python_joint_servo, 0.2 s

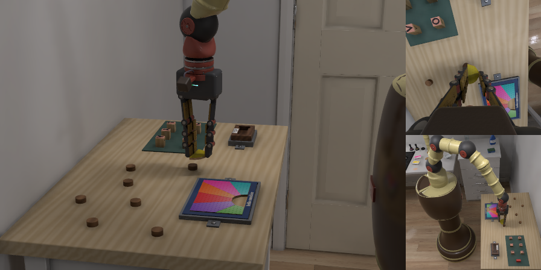R joints 27 27 53 69 -1 31 74, 554 -269 62, 0 -1 -100, -98 19 0, 28. Torso joints 404. Base. Camera 330 1019 533, 16 -93 -32, -99 -16 -1
arm.servo_j([0.474, 0.473, 0.921, 1.196, -0.010, 0.540, 1.295])
arm.gripper.move(0.028)
torso.move(0.404)
base.move(0.000, 0.000, 0.000)

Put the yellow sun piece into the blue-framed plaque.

arm.servo_j([0.454, 0.426, 0.950, 1.255, 0.003, 0.503, 0.855])
arm.gripper.move(0.025)
